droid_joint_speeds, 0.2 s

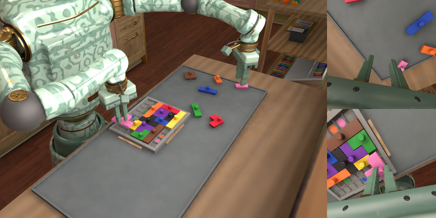R joints 99 28 -94 124 -128 105 81, 378 -73 880, -1 0 -100, -31 -95 0, 12. L joints 103 37 -92 61 127 -109 -75, 634 311 916, -1 0 -100, -71 70 1, 34. Torso joints 246. Base. Camera 929 -578 1491, -47 63 -62, 82 57 -3

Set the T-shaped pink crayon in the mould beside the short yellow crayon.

[-0.06, -0.03, -0.01, -0.03, -0.06, 0.00, 0.18, 0.91, 0.00, 0.00, 0.00, 0.00, 0.00, 0.00, 0.00, 0.69, 0.000, 0.000, 0.000, 0.00]
